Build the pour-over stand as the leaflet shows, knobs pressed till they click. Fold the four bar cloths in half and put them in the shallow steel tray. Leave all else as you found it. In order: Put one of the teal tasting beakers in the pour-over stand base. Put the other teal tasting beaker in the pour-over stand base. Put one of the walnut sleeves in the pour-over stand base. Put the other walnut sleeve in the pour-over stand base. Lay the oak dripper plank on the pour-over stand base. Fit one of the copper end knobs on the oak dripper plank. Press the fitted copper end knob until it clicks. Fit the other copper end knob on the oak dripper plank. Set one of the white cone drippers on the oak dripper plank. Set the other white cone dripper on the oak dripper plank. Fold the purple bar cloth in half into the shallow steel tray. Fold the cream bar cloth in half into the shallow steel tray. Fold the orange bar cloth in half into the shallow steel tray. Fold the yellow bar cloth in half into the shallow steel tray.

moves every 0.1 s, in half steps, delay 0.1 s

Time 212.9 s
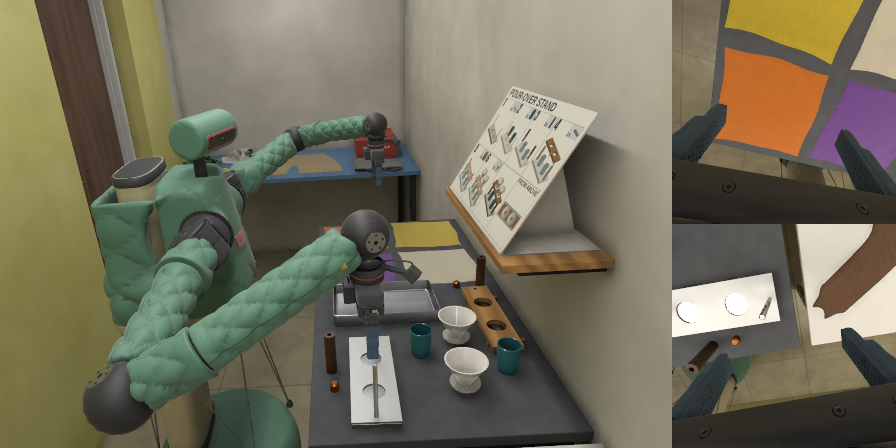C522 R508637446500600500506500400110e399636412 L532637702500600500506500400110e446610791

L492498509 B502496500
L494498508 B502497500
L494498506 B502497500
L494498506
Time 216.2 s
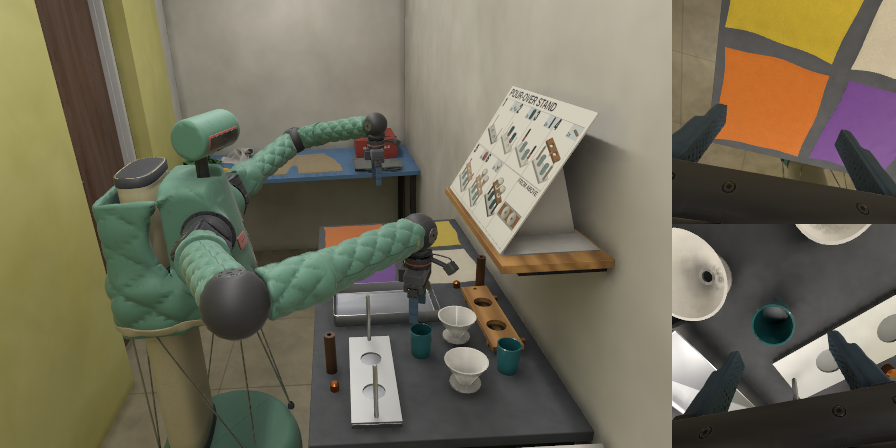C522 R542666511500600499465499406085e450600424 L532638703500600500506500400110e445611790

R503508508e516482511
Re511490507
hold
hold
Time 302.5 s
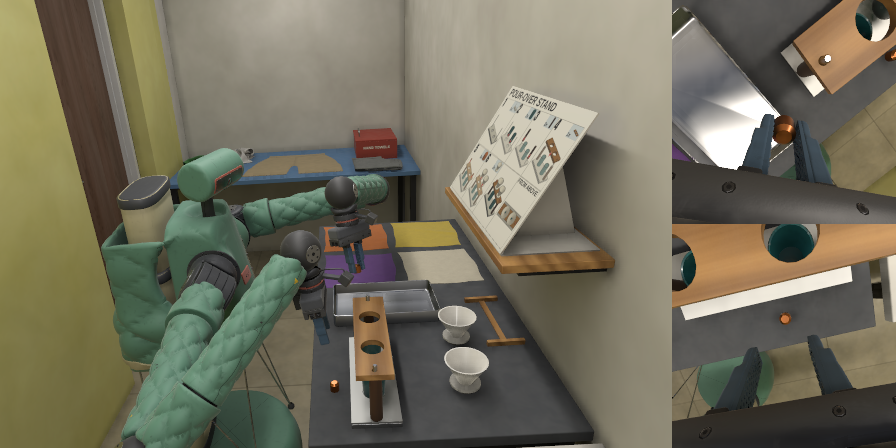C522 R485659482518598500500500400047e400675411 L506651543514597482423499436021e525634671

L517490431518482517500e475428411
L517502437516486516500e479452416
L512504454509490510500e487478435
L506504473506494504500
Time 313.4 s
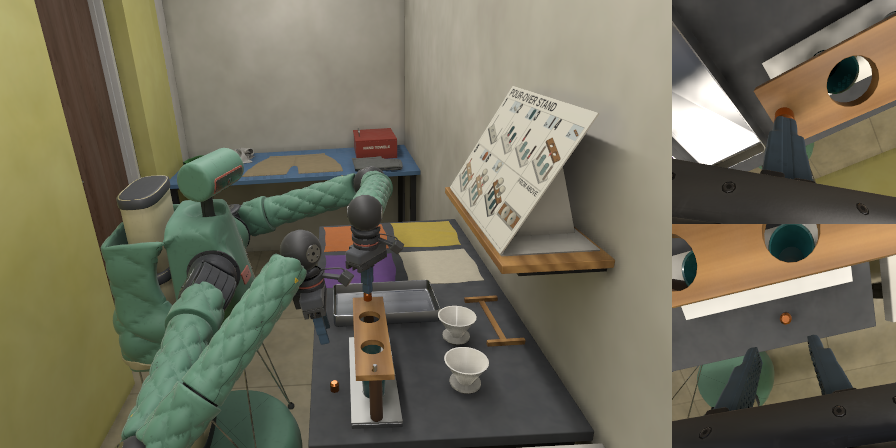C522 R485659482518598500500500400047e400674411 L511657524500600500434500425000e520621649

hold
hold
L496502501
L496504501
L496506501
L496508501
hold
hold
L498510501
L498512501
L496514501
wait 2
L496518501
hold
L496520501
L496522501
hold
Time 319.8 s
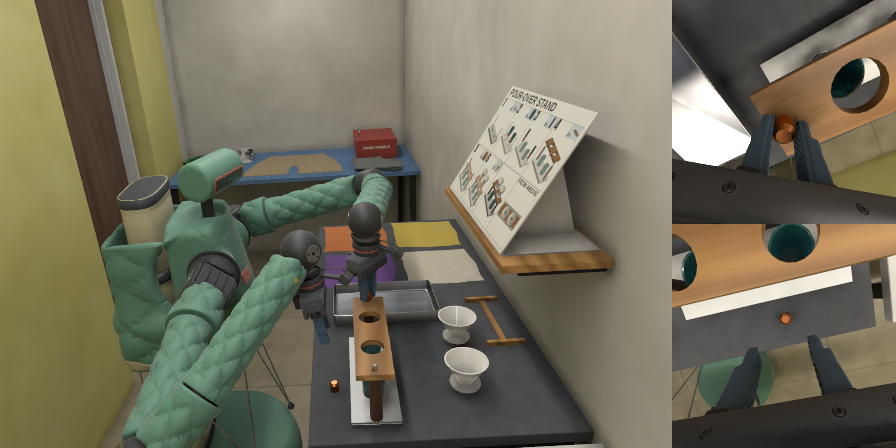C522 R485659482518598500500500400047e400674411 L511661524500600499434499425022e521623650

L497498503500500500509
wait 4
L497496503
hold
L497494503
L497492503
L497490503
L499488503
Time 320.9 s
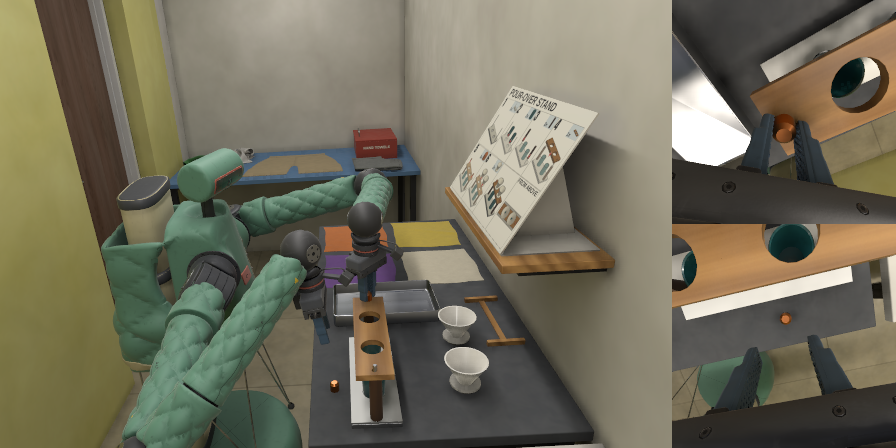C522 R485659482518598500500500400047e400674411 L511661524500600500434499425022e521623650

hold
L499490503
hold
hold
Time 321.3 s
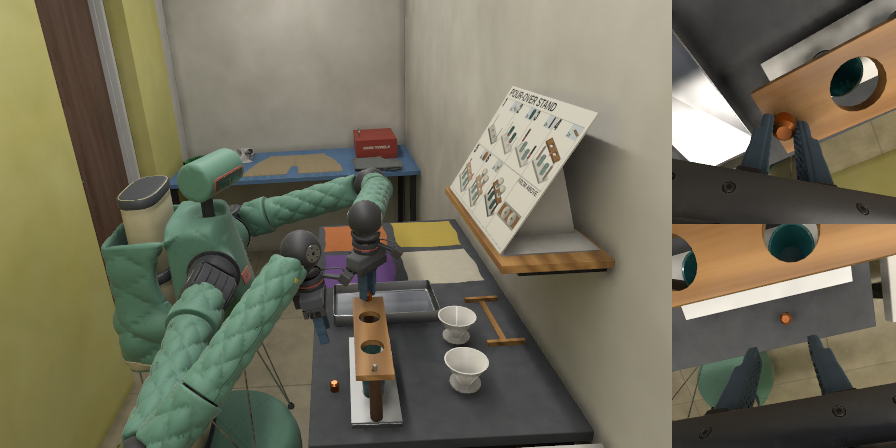C522 R485659482518598500500500400047e400674411 L511660524500600500434499425022e521623649

hold
L499496503500500500512
hold
hold
hold
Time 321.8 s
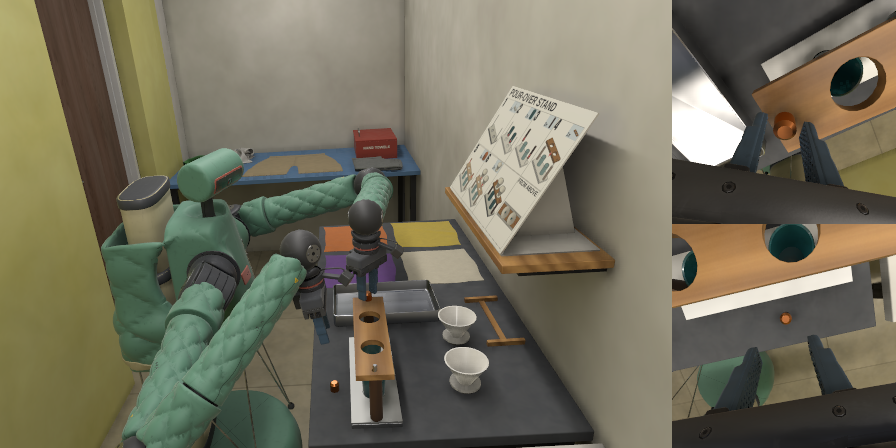C522 R485659482518598500500500400047e400674411 L511660524499600500434499425034e521623650

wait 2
L498488501
L501476502499500498511
L517468507
L537468511497500497531
L564482515494500496500
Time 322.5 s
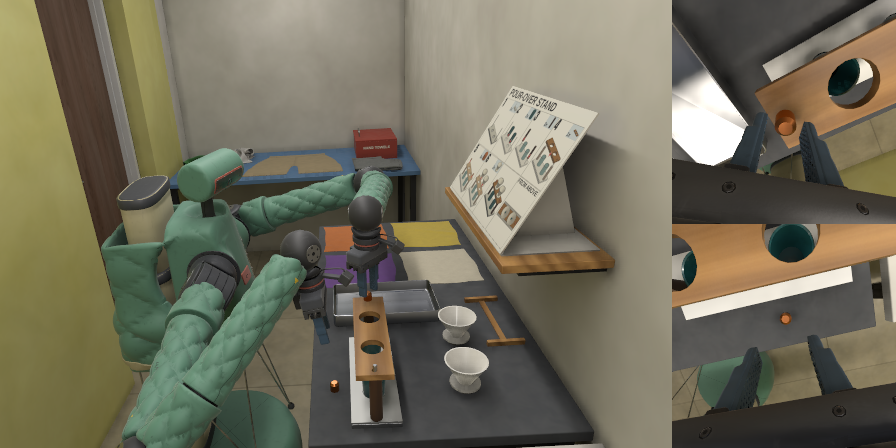C522 R485659482518598500500500400047e400674411 L513657524500600500434500425038e520621650

L583498517493500492525
L592516518493500492500
L589526513493500492512
L583540508492500490500
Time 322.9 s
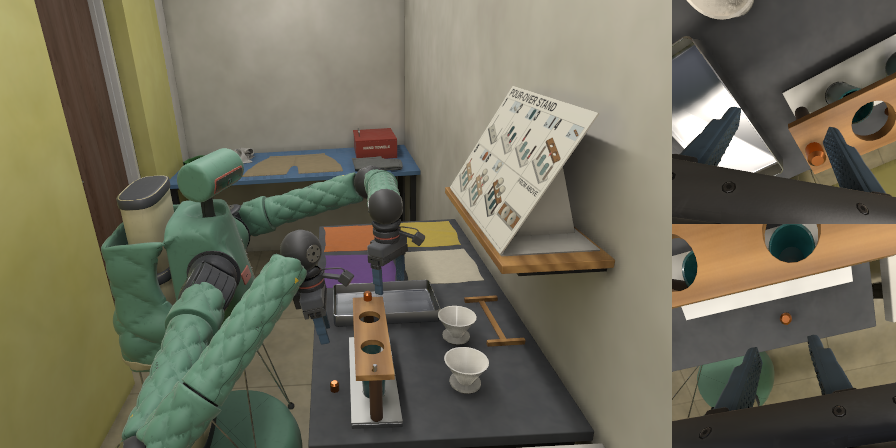C522 R485659482518598500500500400047e400674411 L529656527504600495434499425084e521623655

L575552503492500490513e509532503
L571556500493500492500
L575554498493500492500
L580546499
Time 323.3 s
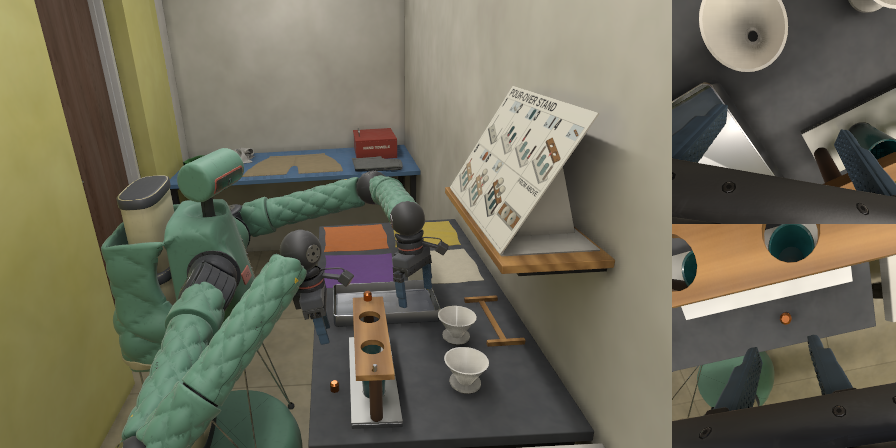C522 R485659482518598500500500400047e400674411 L545666528510599491434500425109e523629658

L583536496
L577524496
L566518495499500498500
L550510498
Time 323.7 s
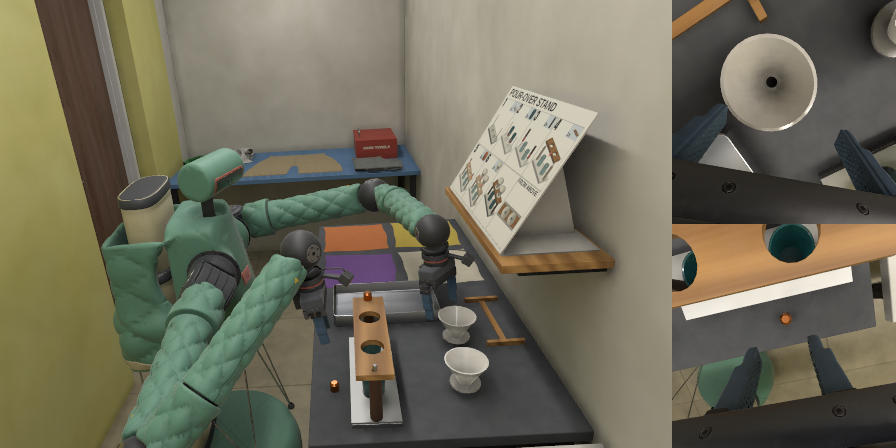C522 R485659482518598500500500400047e400674411 L562675527512599489434499425109e524635655

L529502499
L513498500
hold
hold
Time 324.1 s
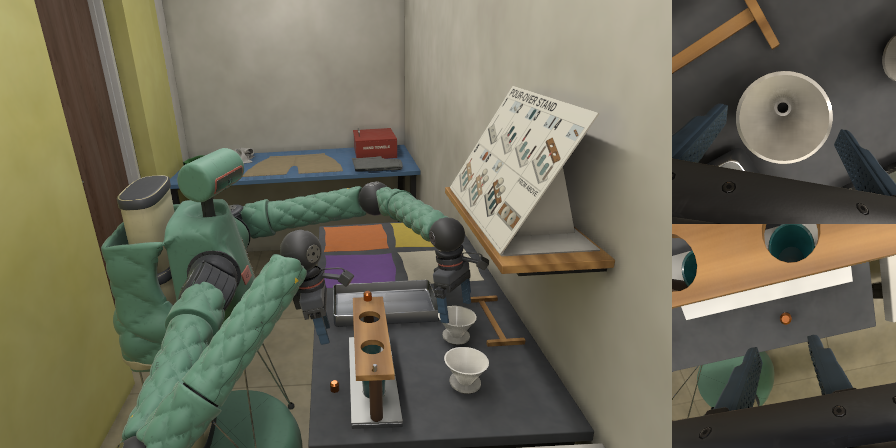C522 R485659482518598500500500400047e400674411 L570677526512599489434500425109e524636653

hold
R499506503
R499516503500500500497
R501536502
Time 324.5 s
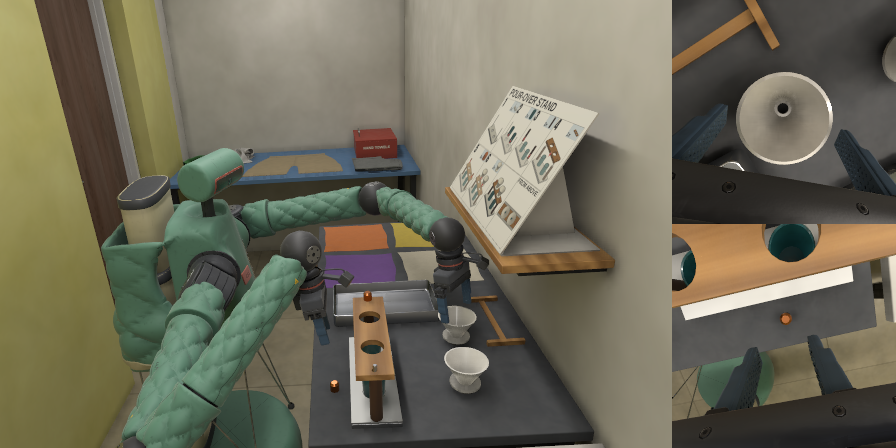C522 R485661482518598500500500400047e400675411 L570677526512599489434500425109e524636653

R501552502
R501568502
R503576501
R503572501e462528506
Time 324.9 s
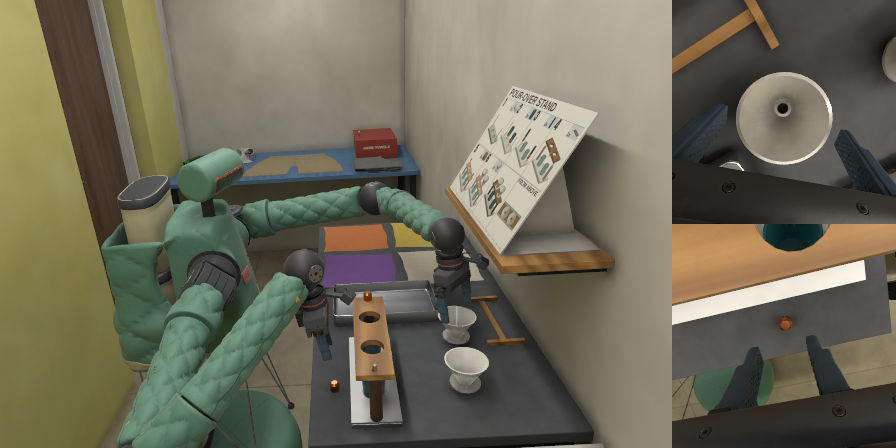C522 R486673482517598500500500400044e395681412 L570677526512599489434500425109e524636653

R501564502
R499542503
R501526502
R501510502
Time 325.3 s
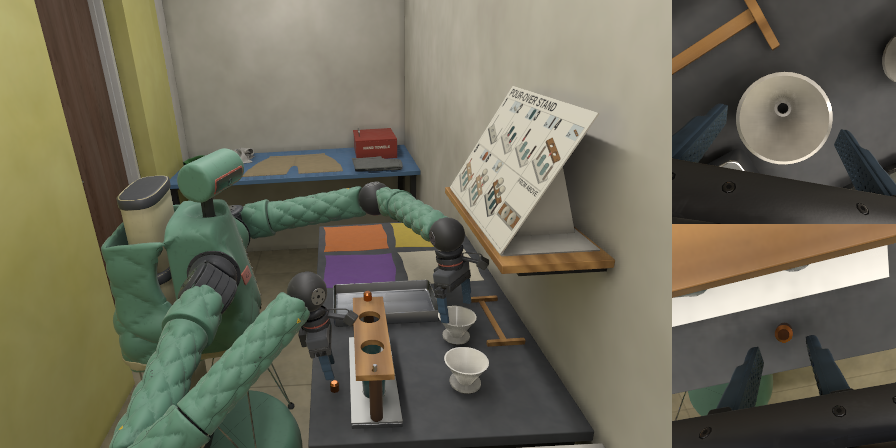C522 R486685482517598500500500400044e389686413 L570677526512599489434500425109e524637653

hold
hold
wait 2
R499500503
R499506503
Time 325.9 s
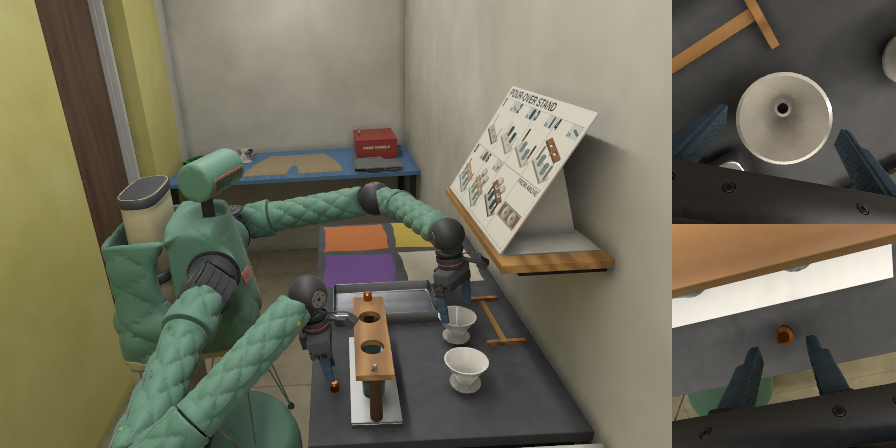C522 R486686482518598500500500400044e388687413 L570677526512599489434500425109e524637653

R501514502
R503520501498500501497
R503524501
R503528503500500500500
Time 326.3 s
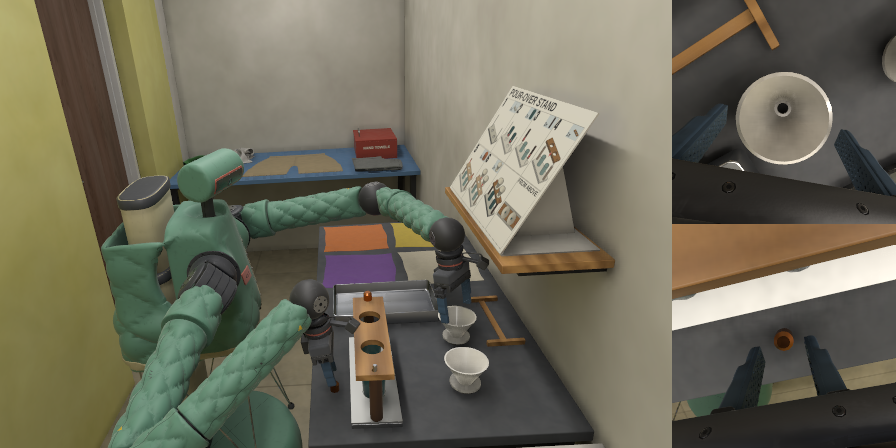C522 R487690482517599500500500400041e387687413 L570677526512599489434500425109e524637653

R503528503
R503524501
R501518502
R501508502
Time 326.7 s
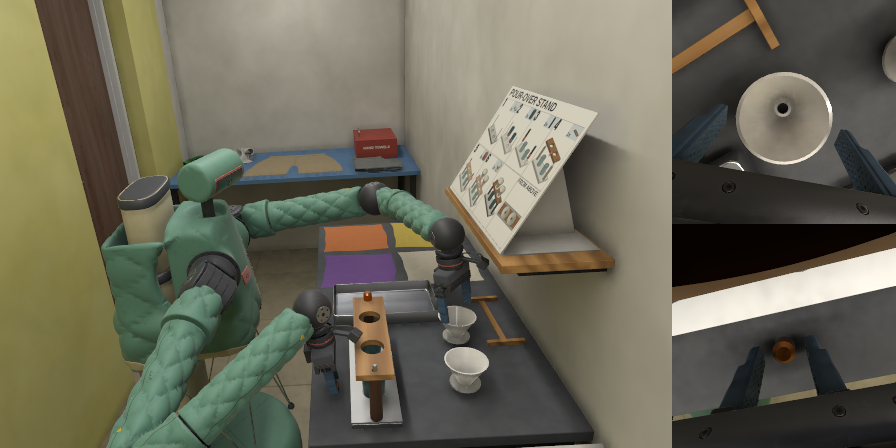C522 R488696482517599500500500400041e385689414 L570677526512599489434500425109e524637653

R501502502
hold
hold
hold
R499496503500500500460
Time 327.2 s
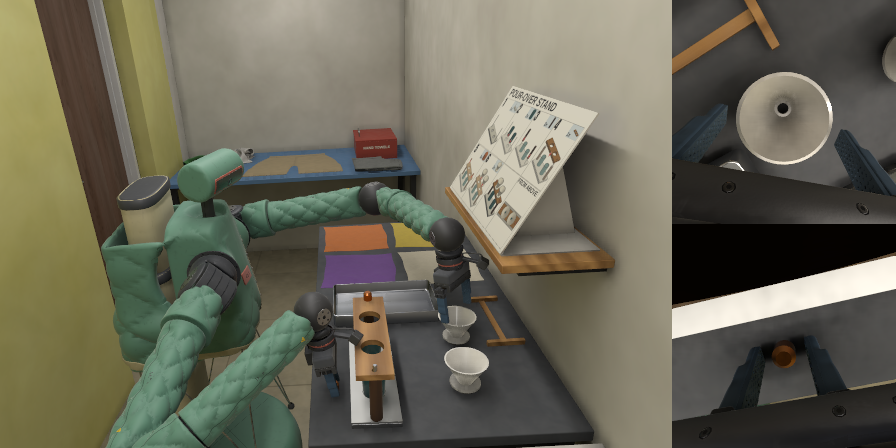C522 R488697482517598500500500400041e385689414 L570677526512599489434500425109e524637653

hold
hold
R496496501
hold
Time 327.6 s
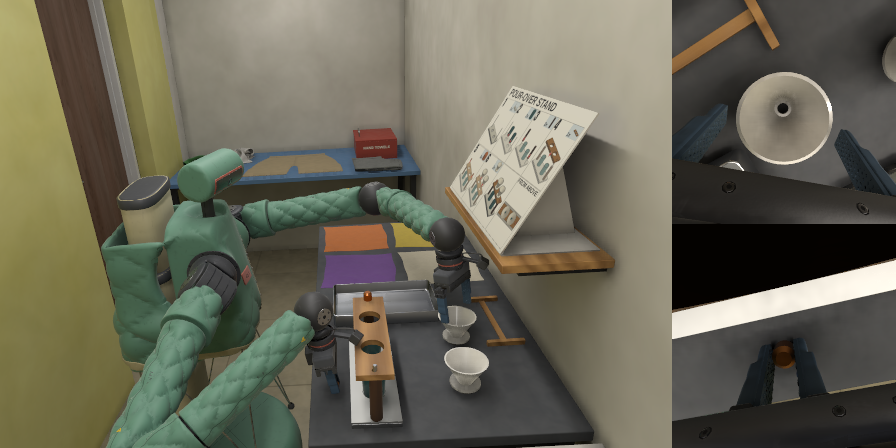C522 R489697482517599500500500400020e385689414 L570677526512599489434500425109e524637653

hold
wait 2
R499488503
R496476501e503488497
R496456499
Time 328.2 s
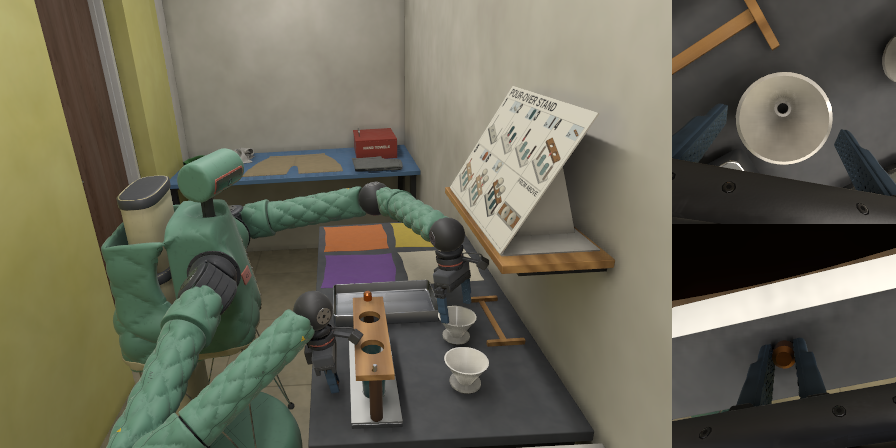C522 R488696482517599500500500400020e385689414 L570677526512599489434500425109e524637653

R494438500
R493422498
R494414496
R501408489
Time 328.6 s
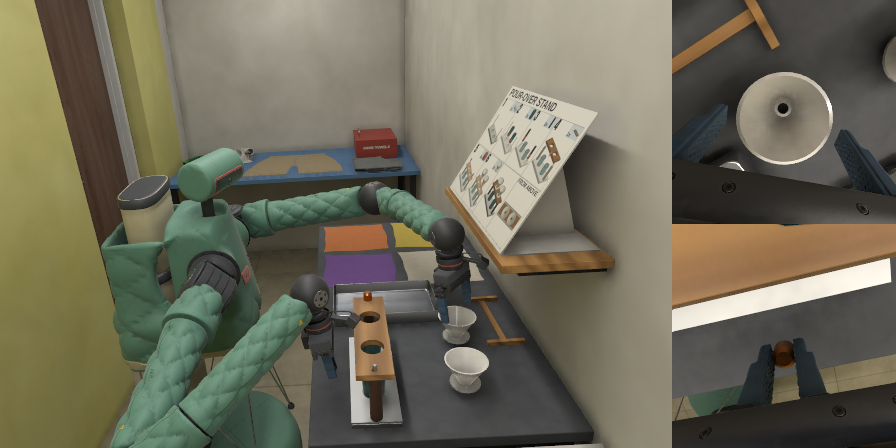C522 R487683481517598500500500400020e389686413 L570677526512599489434500425109e525636653

R503412484
R508412479
R511416477e529462492
R513426477e526460496
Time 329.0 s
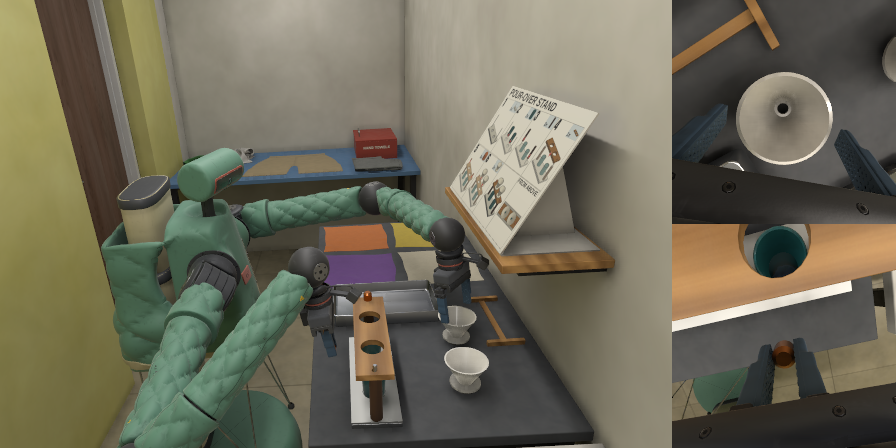C522 R489665477517598500500500400020e396679411 L570677526512599489434500425109e525636653

R514438479e515462495
R519444475e507458496
R534456463e509462497
R549466450e516472499
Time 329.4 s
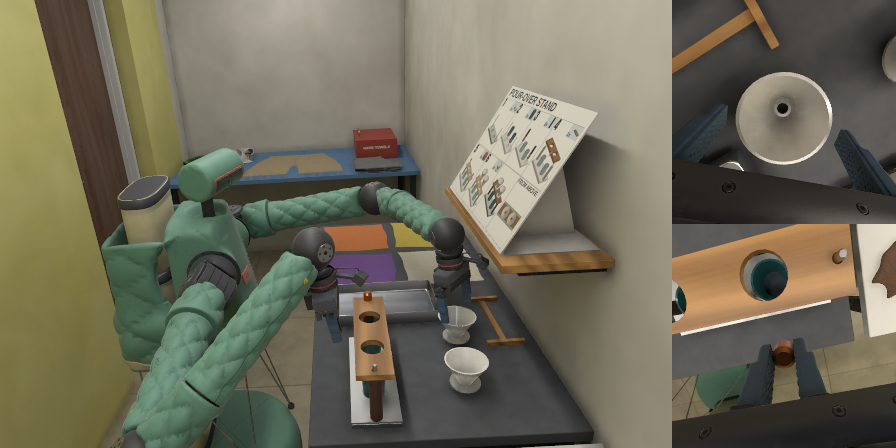C522 R493653472517599500500500400020e400671410 L570677526512599489434500425109e524636653

R557476443e521482499 L499498503
R560484445e521482499
R553490451e517486501
R545494458e515486499
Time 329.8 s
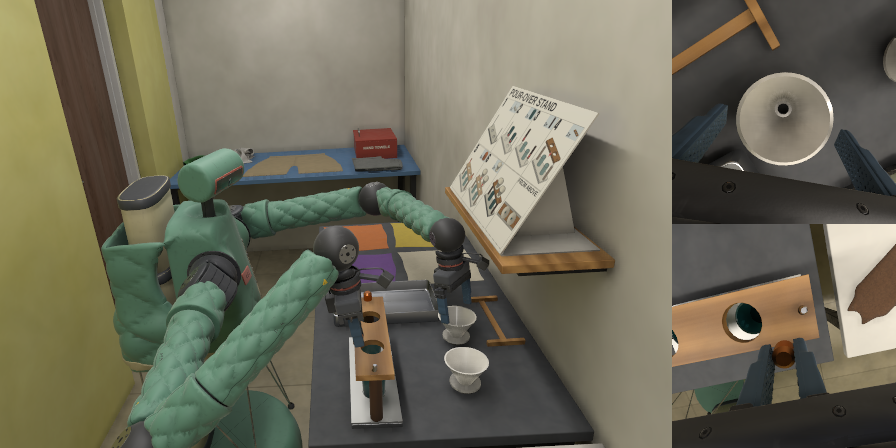C522 R505649460517599501500501400020e404666410 L570677526512599489434500425109e524637653

R530500471
R518506484
R506502494
hold
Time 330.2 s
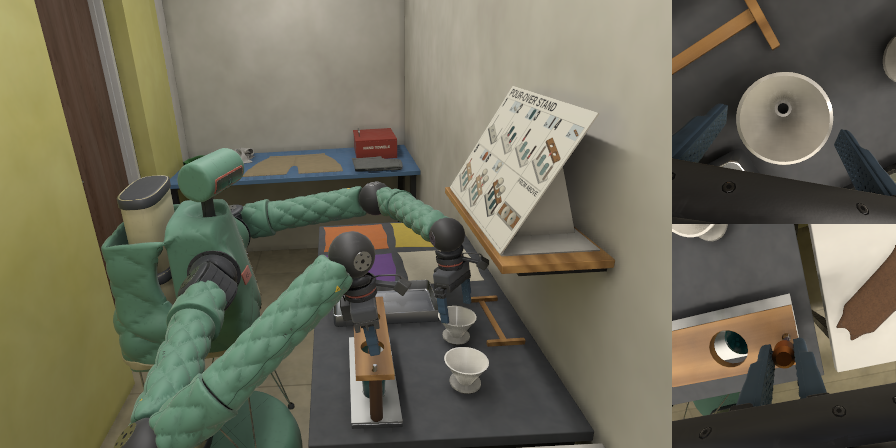C522 R511650454517599500500500400020e406664410 L570677526512599489434500425109e525636653

hold
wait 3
R497496505
hold
hold
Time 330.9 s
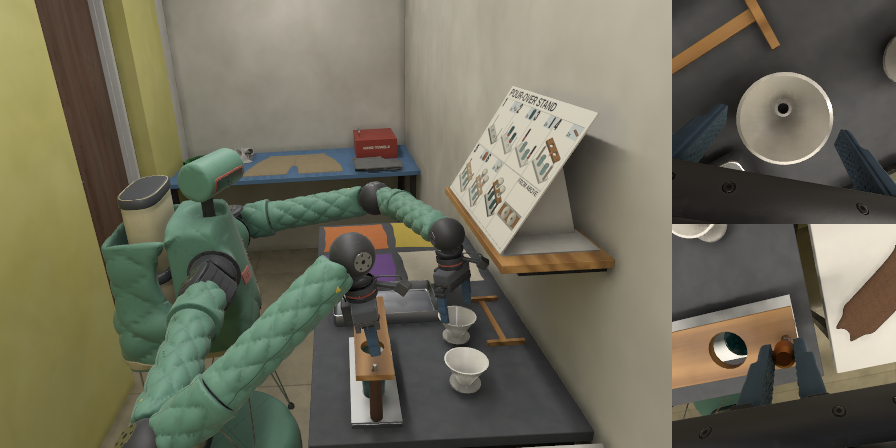C522 R511650455517599500500500400020e406664410 L570677526512599489434500425109e525636653

hold
R499498503
R498502501
R498506501
R496510501
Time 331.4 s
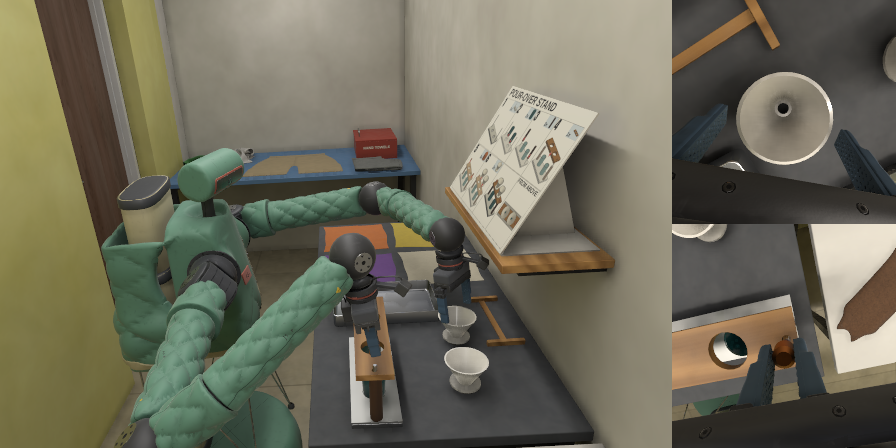C522 R511651454517599500500500400020e406664410 L570677526512599489434500425109e525636653

R496514501
R498516501
R499516503
R499512503
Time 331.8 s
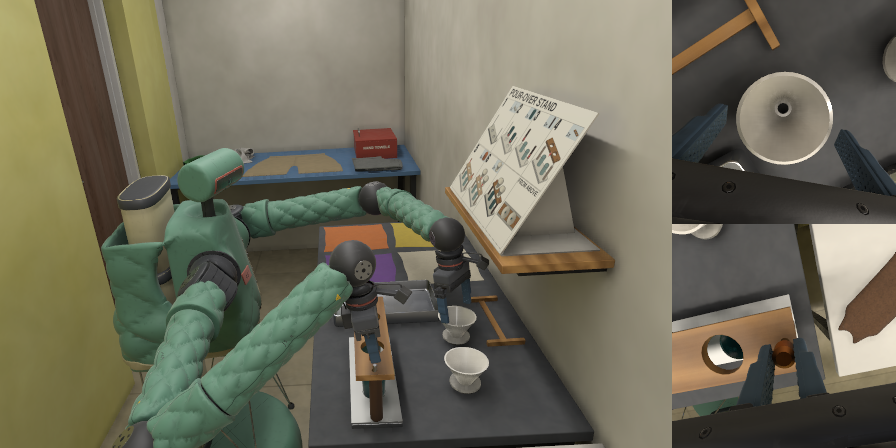C522 R511655454517599500500500400020e404666410 L570677526512599489434500425109e525636653

R499508503
R499504503
hold
hold
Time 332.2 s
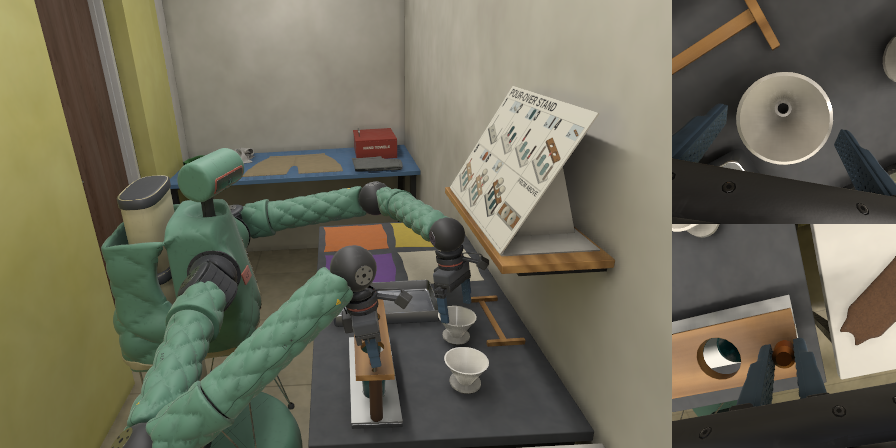C522 R512657454517599500500500400020e403667410 L570677526512599489434500425109e525636653

hold
R496496501
hold
R497500503
R499502503
R499502503
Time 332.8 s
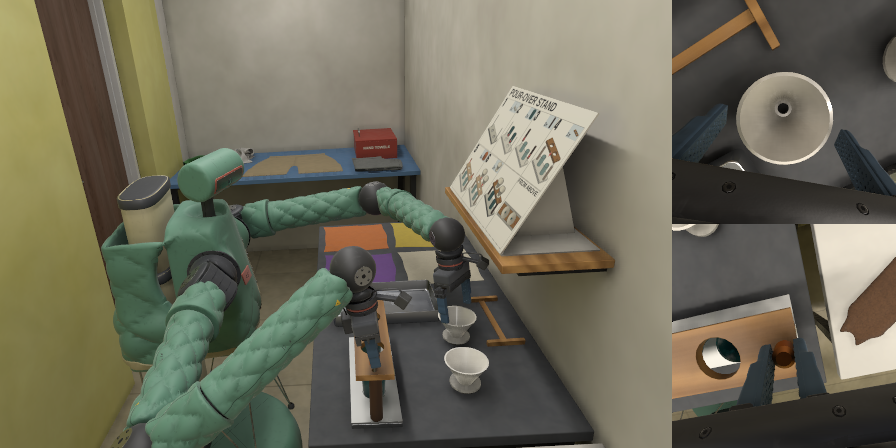C522 R511658454517599500500500400020e403667410 L570677526512599489434500425109e525636653

R496502501
R496502501
R496502501
hold
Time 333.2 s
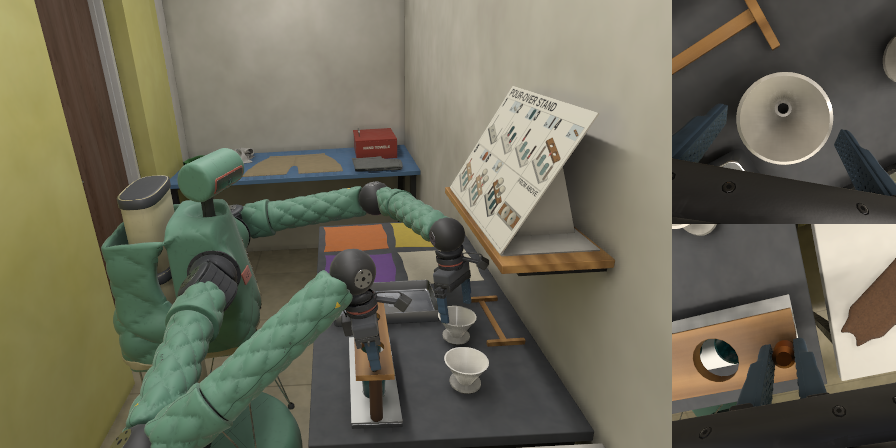C522 R511659454517599500500500400020e403667410 L570677526512599489434500425109e525636653

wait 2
R497498503
R497500503
R496502501
R496502501
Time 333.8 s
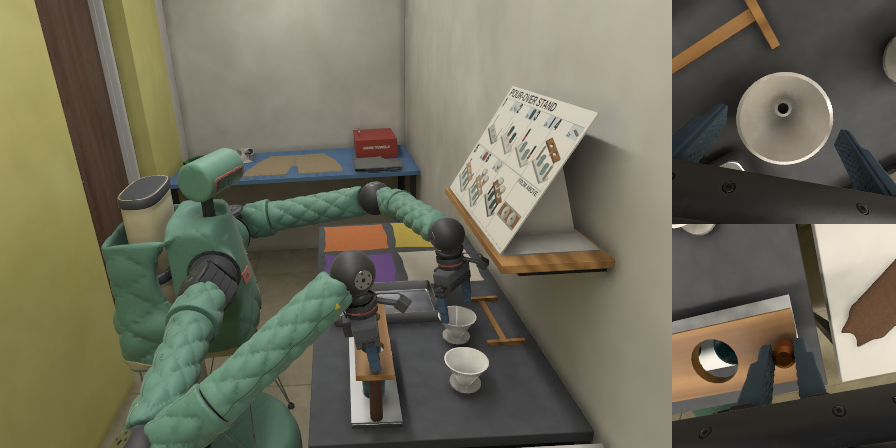C522 R511660454517598500500500400020e402668410 L570677526512599489434500425109e525636653

hold
R497498503
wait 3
R497498503
R497500503
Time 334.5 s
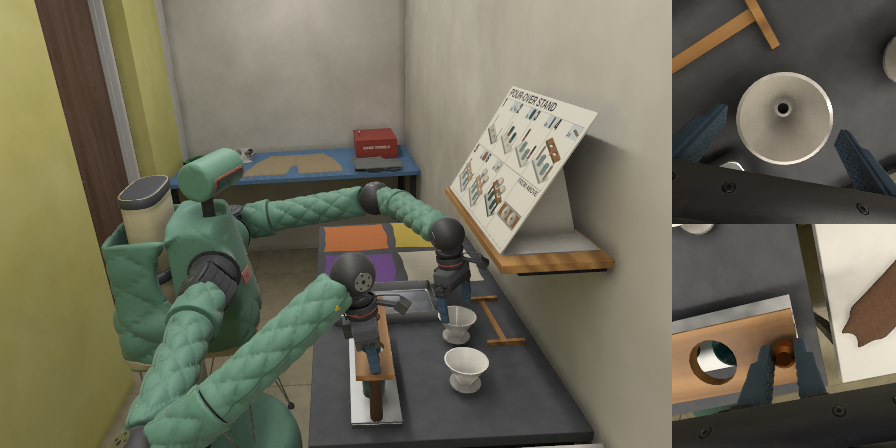C522 R511660454517598500500500400020e402668410 L570677526512599489434500425109e525636653

R496500501
R496500501
hold
hold
hold
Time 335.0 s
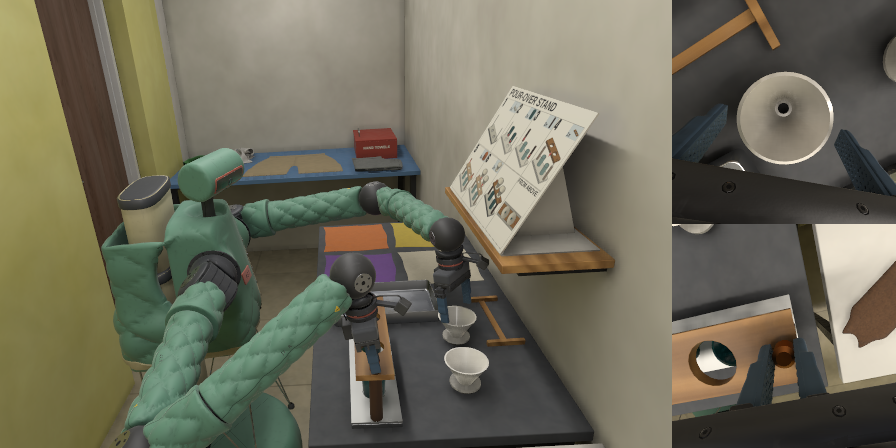C522 R511661454518598500500500400020e402668410 L570677526512599489434500425109e525636653

R497502503
hold
R497504503
hold
hold
R496506501
hold
R496508501
R496510501
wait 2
R497512503
hold
R497514503
hold
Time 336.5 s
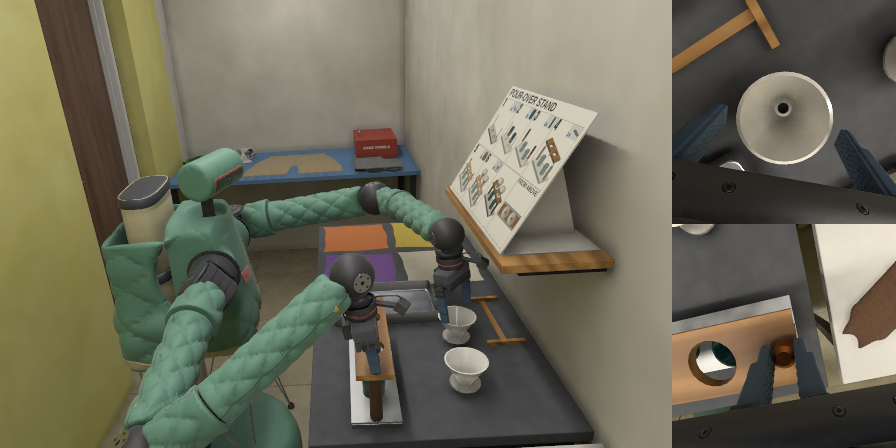C522 R511661454518598500500500400020e401669410 L570677526512599489434500425109e525636653

R496516501
hold
hold
R497504503
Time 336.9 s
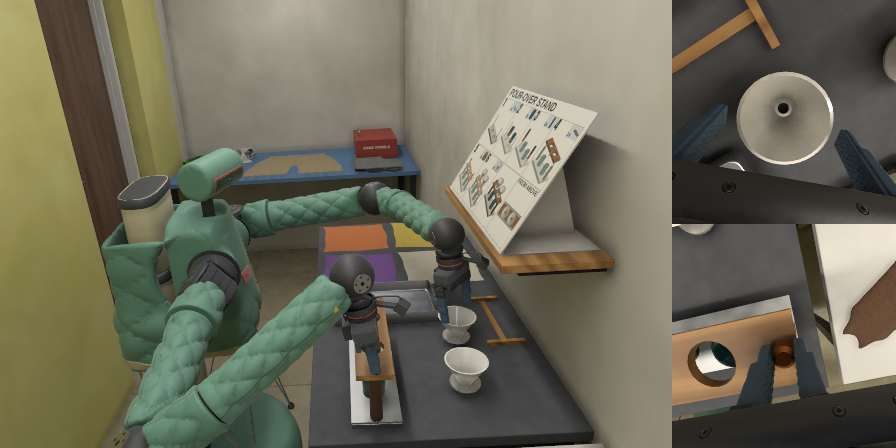C522 R511661454518598500499500400020e401669410 L570677526512599489434500425109e525636653

R497498503
R497496503
hold
hold
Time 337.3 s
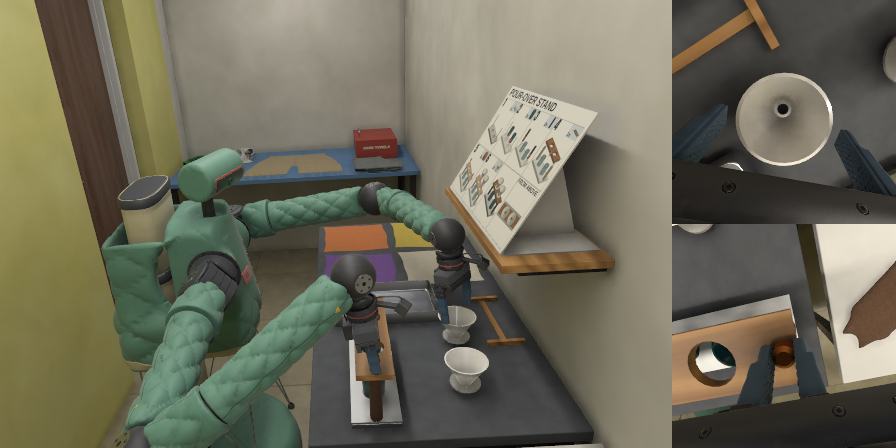C522 R511661454517599500500501400020e402669410 L570677526512599489434500425109e524636653

hold
R496496501500500500509
hold
hold
hold
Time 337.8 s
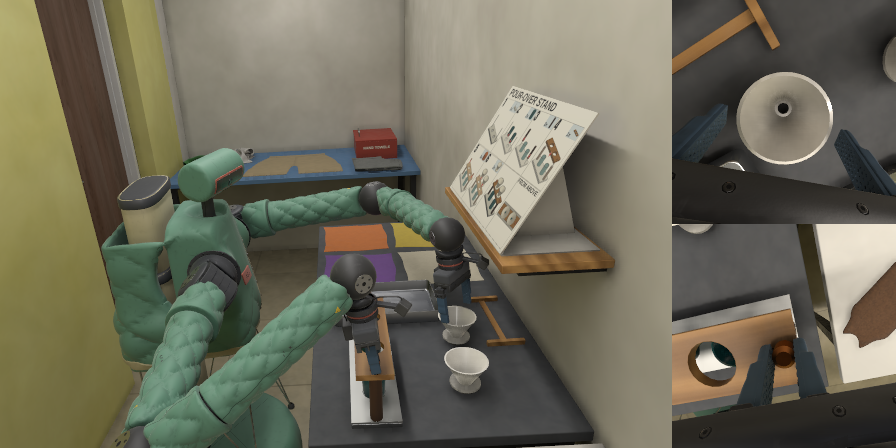C522 R511661454517599501499501400021e402669410 L570677526512599489434500425109e524636653

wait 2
R497494503
hold
R497492503
R497490503
R496488501
R496486501
R497488503497500499509
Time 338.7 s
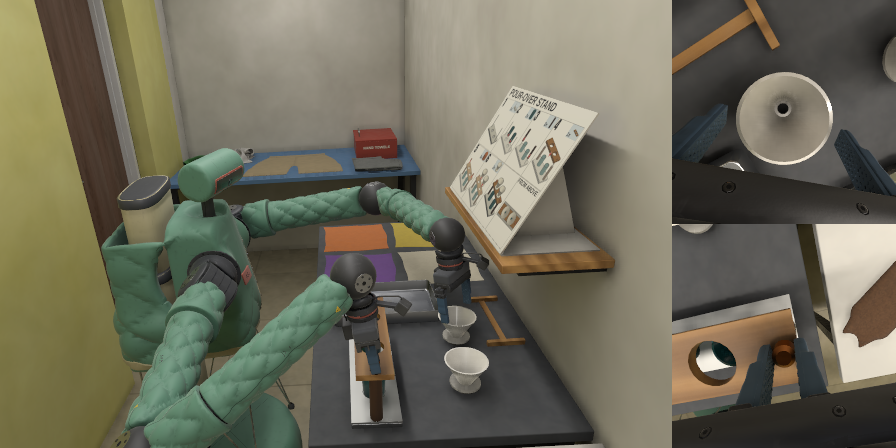C522 R511661454517599501499501400022e402668410 L570677526512599489434500425109e525636653

hold
R499490503500500500500
hold
hold
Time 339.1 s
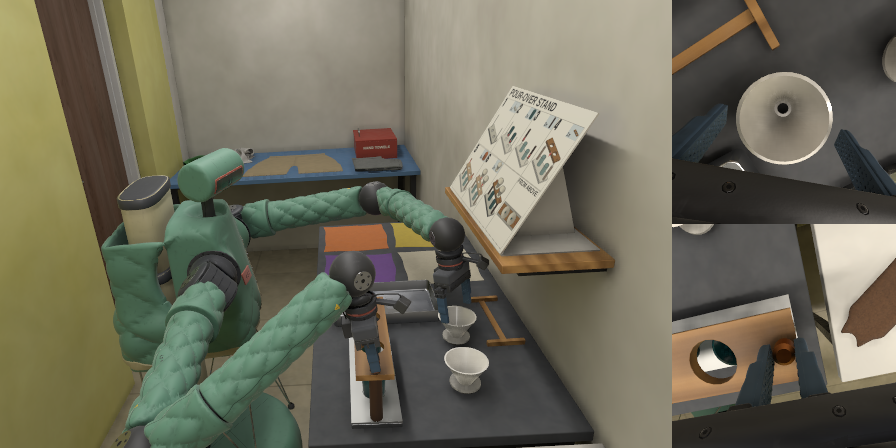C522 R511660454517598500499500400022e402668410 L570677526512599489434500425109e525636653

hold
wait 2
R497496503500500500514
hold
hold
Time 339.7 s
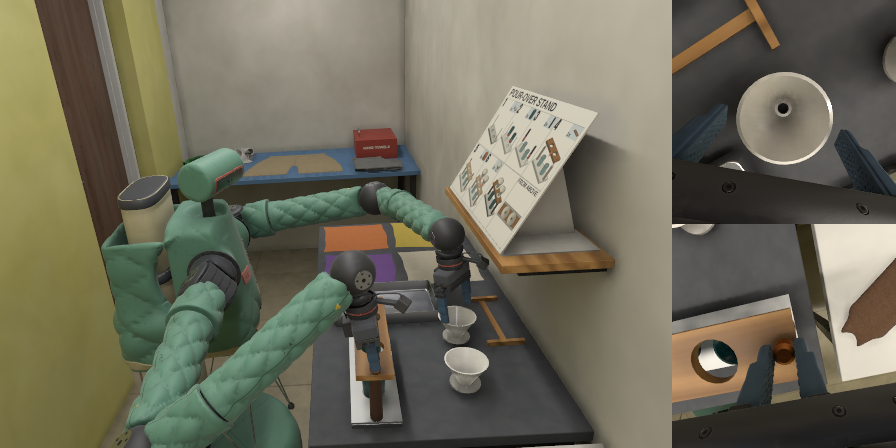C522 R511660454517599500499500400023e403668410 L570677526512599489434500425109e525636653

hold
hold
hold
R498490501500500500503
R498478501499500498511
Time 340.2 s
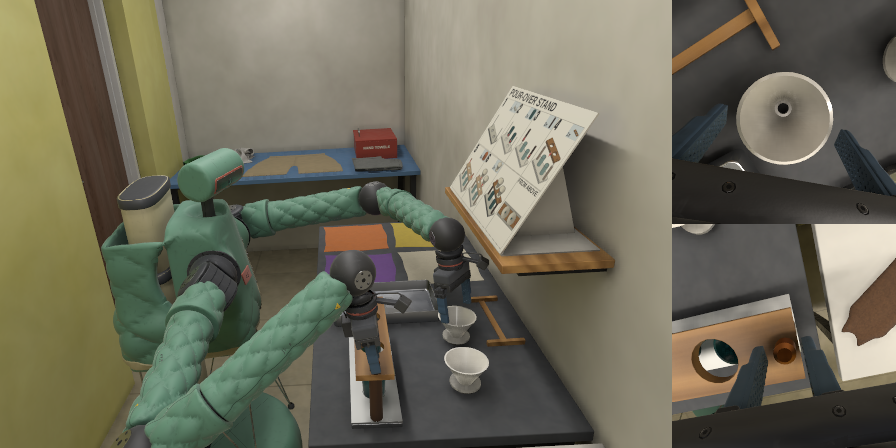C522 R511660454517599500499500400038e403668410 L570677526512599489434500425109e525636653

R503462503499498498500
R508454504500496500511
R521462506500486500500
R532478506500476500511
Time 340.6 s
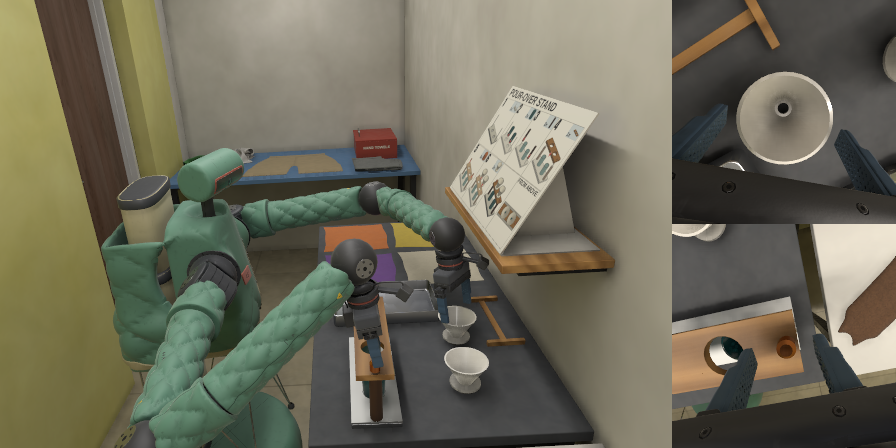C522 R513653455517598500502500400057e406665410 L570677526512599489434500425109e525636653

R540488506500472500500
R542492507500470500509
R538492506499472498500
R532492506499478498500
